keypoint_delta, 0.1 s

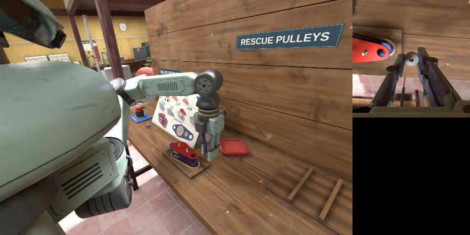R 85 354 449, 0 100 0, 64 0 -76, 24. Base. Camera 467, -4 42 91, 100 8 0

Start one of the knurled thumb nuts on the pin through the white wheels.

R466501542498500490496500511 B500500500
